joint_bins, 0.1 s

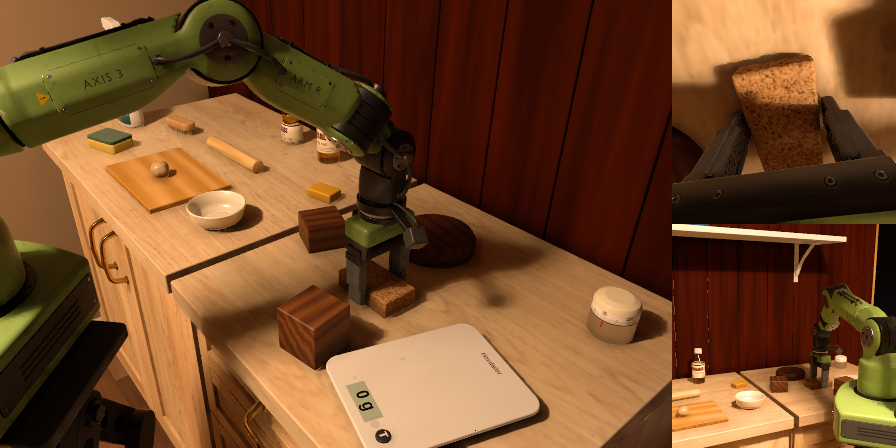R joints 54 70 -18 65 -24 43 -89, 285 -446 891, 1 1 -100, -71 70 0, 72. Torso joints 314. Camera -426 -474 1408, 86 11 -50, 12 -99 0

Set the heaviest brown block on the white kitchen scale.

128 128 128 128 128 128 128 228 128
